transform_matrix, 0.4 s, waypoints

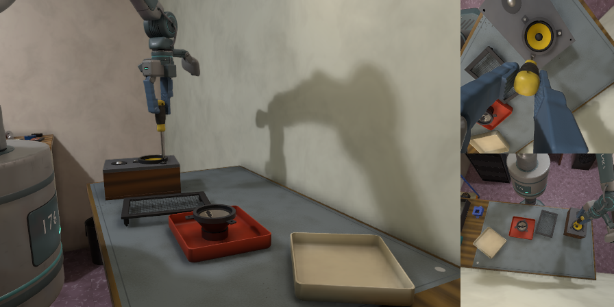R 374 491 1058, -1 0 -100, 79 62 -1, 28. Base. Camera 365 -644 1140, 18 96 -19, 98 -19 -2
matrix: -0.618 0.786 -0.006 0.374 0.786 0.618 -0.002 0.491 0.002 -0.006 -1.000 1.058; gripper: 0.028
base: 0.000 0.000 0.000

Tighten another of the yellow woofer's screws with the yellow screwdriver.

matrix: -0.478 0.878 -0.004 0.374 0.878 0.478 0.004 0.489 0.005 -0.002 -1.000 1.047; gripper: 0.000
